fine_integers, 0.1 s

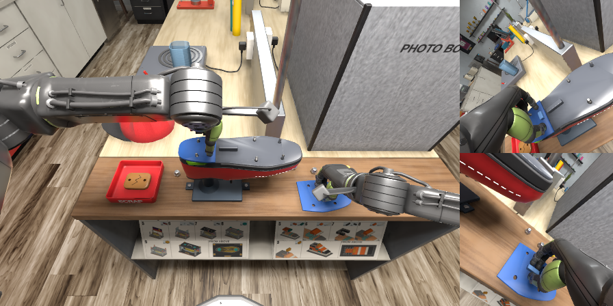R 414 -257 840, 4 0 -100, 100 3 4, 12, tips 15 33 124, 23 61 125, 6 59 125, -10 40 66, -21 39 60. L 442 42 1010, -2 9 -100, -100 2 2, 18, tips 16 -26 125, 15 -72 125, 7 -44 65, -10 -42 58, -22 -40 52. Base. Head 0 50. Camera 100 -2 1387, 64 0 -77, 0 -100 0
41370,-25704,84050,21653,22396,418,1197,1542,3312,12438,2341,6078,12507,635,5939,12533,-977,3983,6618,-2142,3910,5981,44187,4228,101021,-21544,22078,1228,1762,1560,-2561,12459,1539,-7215,12520,662,-4431,6530,-969,-4226,5803,-2181,-4045,5224,0,0,0,-9,8724

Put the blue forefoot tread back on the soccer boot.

41359,-25684,84026,21663,22406,417,965,1542,3712,12438,2322,6145,12494,630,6128,12479,-983,4008,6550,-2103,3923,5909,44197,4230,103022,-21537,22081,1227,1983,1561,-2280,12453,1541,-7084,12517,662,-4431,7130,-969,-3926,6203,-2081,-3845,5624,10,12,-5,-4,8722
